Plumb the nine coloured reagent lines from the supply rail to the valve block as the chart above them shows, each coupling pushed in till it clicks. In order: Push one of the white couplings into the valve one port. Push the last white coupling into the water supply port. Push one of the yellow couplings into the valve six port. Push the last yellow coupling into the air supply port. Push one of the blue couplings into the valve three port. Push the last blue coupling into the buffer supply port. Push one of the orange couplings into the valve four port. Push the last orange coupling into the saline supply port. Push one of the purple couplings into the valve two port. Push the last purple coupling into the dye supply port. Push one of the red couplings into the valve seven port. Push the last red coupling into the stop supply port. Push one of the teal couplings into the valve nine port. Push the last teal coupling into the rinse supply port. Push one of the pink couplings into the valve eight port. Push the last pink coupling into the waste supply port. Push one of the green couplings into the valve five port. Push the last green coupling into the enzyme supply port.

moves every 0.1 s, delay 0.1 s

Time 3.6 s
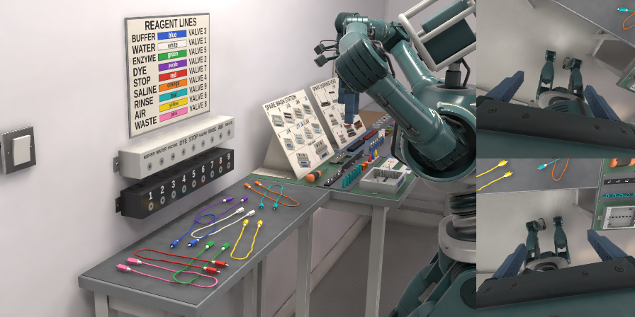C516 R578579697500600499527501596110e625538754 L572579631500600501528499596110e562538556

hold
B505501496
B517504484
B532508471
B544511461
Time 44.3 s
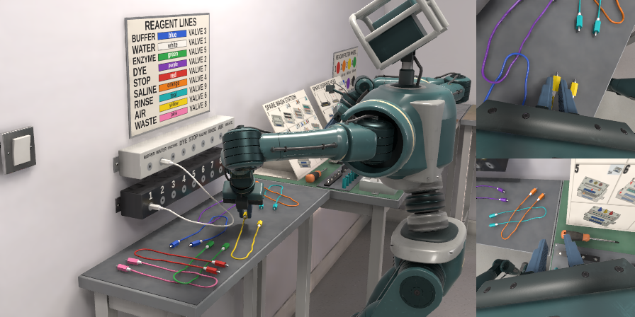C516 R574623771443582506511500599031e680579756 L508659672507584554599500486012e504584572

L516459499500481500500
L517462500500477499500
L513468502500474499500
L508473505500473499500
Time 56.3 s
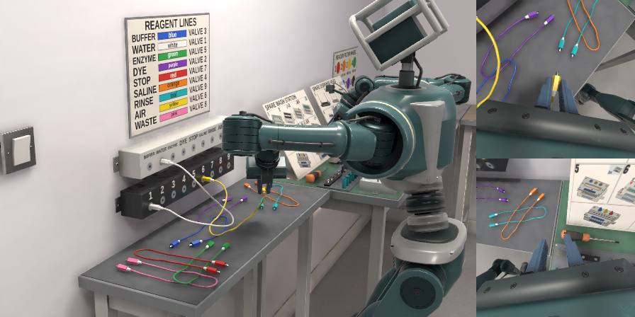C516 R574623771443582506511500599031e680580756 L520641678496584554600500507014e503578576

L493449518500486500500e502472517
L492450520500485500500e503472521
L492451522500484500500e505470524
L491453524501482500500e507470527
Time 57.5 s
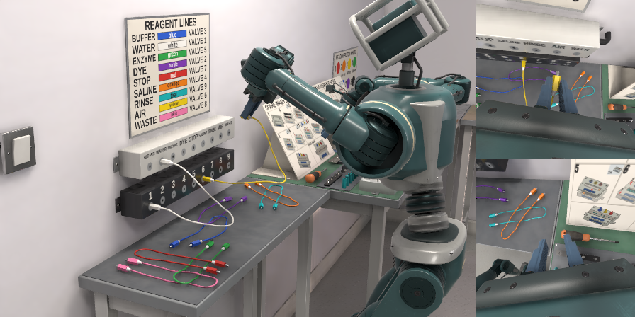C516 R574623771443582506511500599031e680580756 L507597712454584530554500584014e515547619

L486532514500493501500
L487530509500497500500
L488526506
L491517503
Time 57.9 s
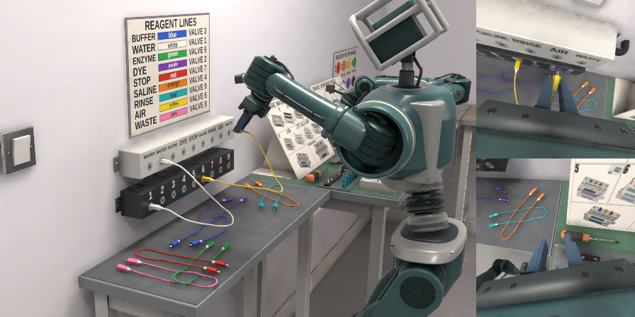C516 R574623771443582506511500599031e680580756 L501609718451583525545500589014e517553629

L494509502
L497504501
hold
hold
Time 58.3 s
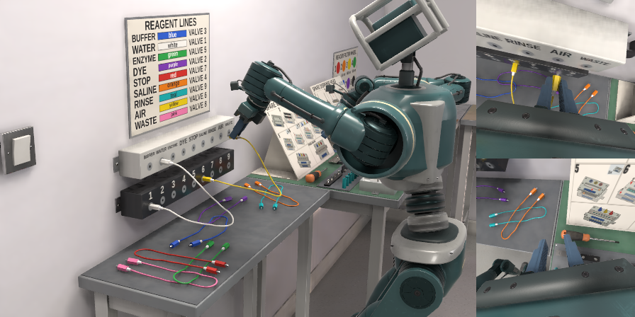C516 R574623771443582506511500599031e680580756 L499613719451583525545500589014e515556630

hold
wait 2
L496500501
L492501502
L490501503
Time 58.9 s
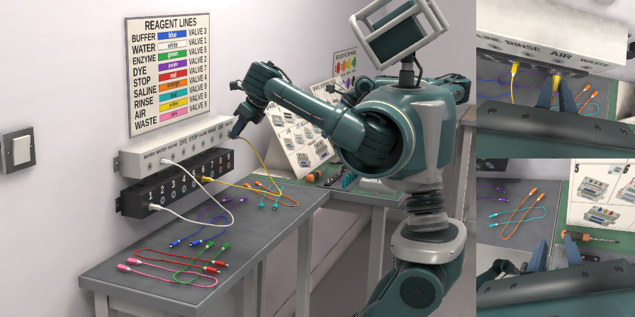C516 R574623771443582506511500599031e680580756 L498613719451583525545500589014e515557630

L490501504500499500500
L491501504
L492500504
L492499504
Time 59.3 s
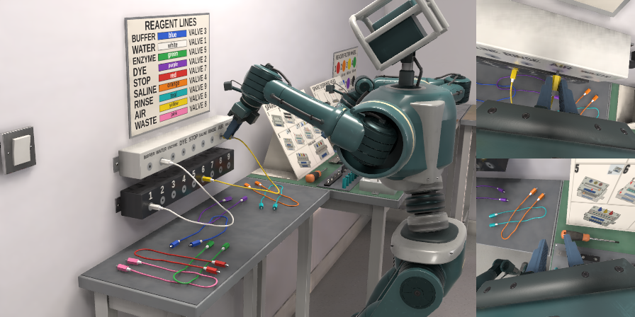C516 R574623771443582506511500599031e680580756 L493614720451584524545500589014e515558631

L491499505
L490499505e502499503
L490499505
L490499505
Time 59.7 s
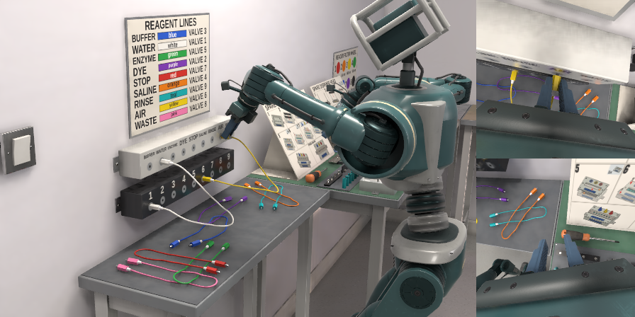C516 R574623770442582506511500599031e680580756 L492614721452585523545500589014e516559633

hold
hold
hold
L498499502
L501499500
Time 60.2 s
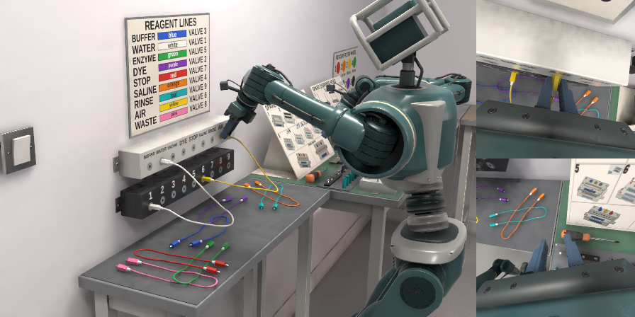C516 R574623770442582506511500599031e680580756 L491614721452585524545500590014e516559633

hold
L501499500
hold
hold
L501499500500500500521
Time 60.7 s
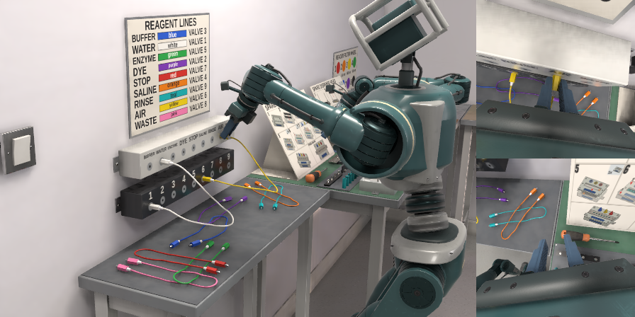C516 R574623771443582506511500599031e680580756 L491614721451584524545500589014e516559633

hold
hold
hold
L500500499
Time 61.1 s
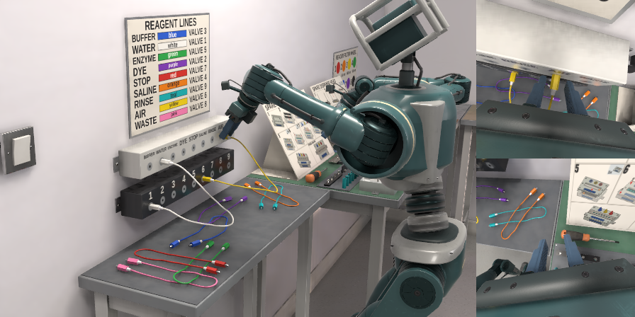C516 R574623771443582506511500599031e680580756 L492613721451584524545500589035e516559633

hold
L501499500
L502497499
L506493497
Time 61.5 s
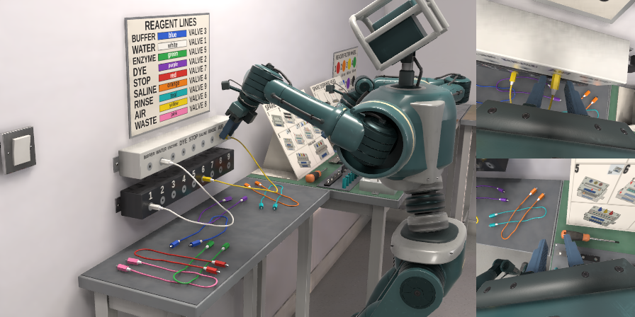C516 R574623771443582506511500599031e680580756 L492613721451584524545500589035e516558632

L511488494
L516486491500499499500
L518486487500498499500
L515491481499494498500
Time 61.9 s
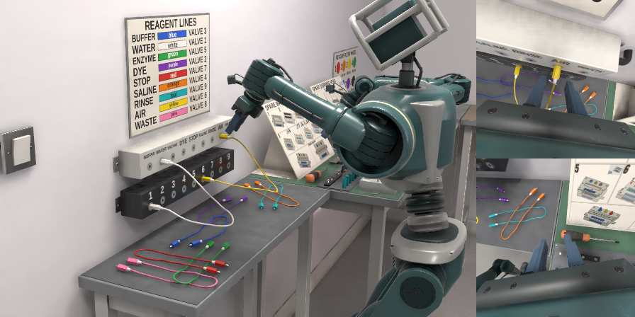C516 R574623771443582506511500599031e680580756 L499607717451584524543500590035e516554629

L510498474498488497500e501489490
L503507469498483495500e499493490
L494513465497478495500
L488517462496475495500
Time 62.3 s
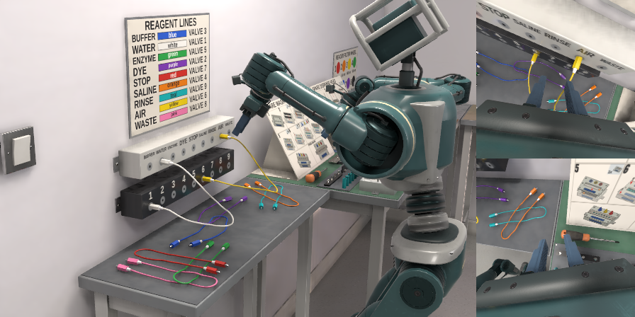C516 R574623771443582506511500599031e680580756 L501608706452587512524500597035e516551625

L486519461496474496500
L486519461496474498500
L486519461496473500500e495503493
L487519461495473501500e496503494
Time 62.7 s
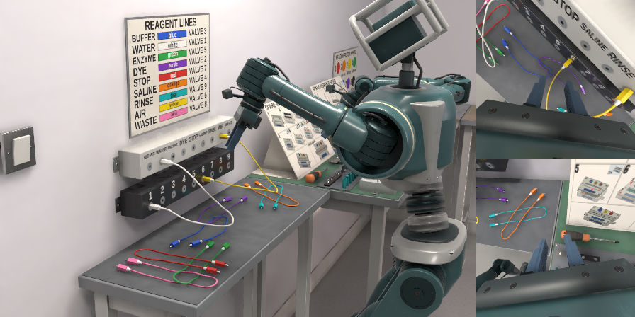C516 R574623771443582506511500599031e680580756 L494617686456588485479506598035e512553620

L487519461495474502500e495506494
L486519461495474504500e495507494
L486519461495475506500
L486519461494475508500
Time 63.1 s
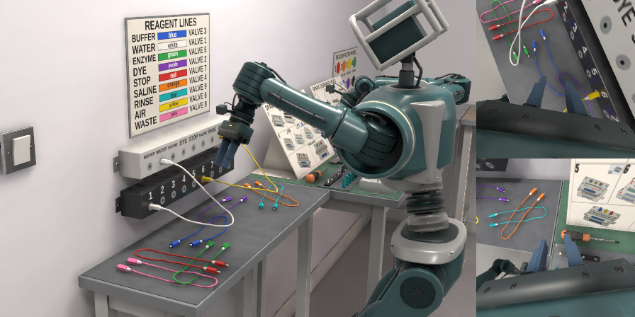C516 R574623771443582506511500599031e680580756 L488626669461584462442510581035e510556617

L486519461493476509500
L487519463494477510500
L488521465494479511500
L489525469495483509500e495515500
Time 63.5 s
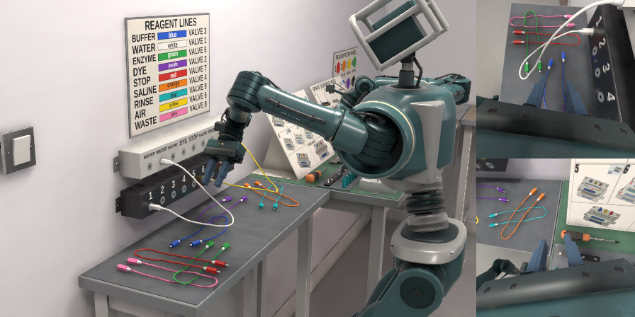C516 R574623771443582506511500599031e680580756 L482633654466575444419506558035e508561616

L491530475496487507500e496516502
L492531479497492505500
L491530481498497503500
L491525481500499501500
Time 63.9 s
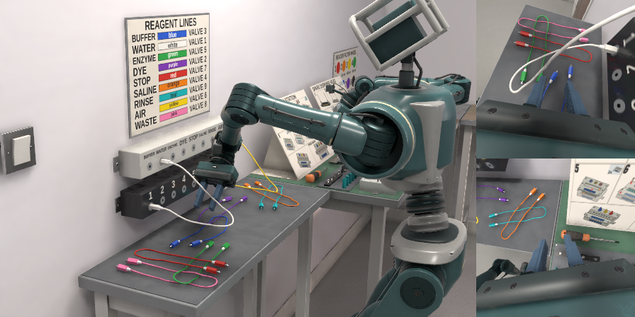C516 R574623771443582506511500599031e680580756 L478647643469568434410500543035e506568616

L491517481
L492509484e495507485
L494504488e495509486
L496502492
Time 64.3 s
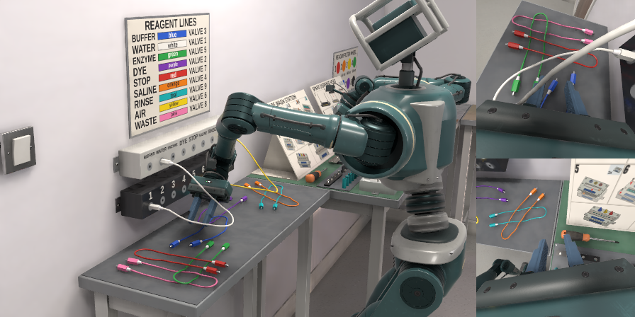C516 R574623771443582506511500599031e680580756 L475653635469568434409500542035e503573610

hold
hold
hold
hold
L500507500499503500500
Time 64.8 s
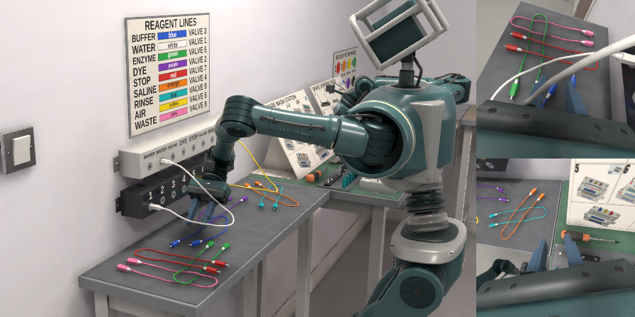C516 R574623771443582506511500599031e680580756 L474653634469568434409500542035e502574608

L500516500499505500500e498514499
L501523500500506500500e497521496
L500525500500505500500
L500520500500503500500
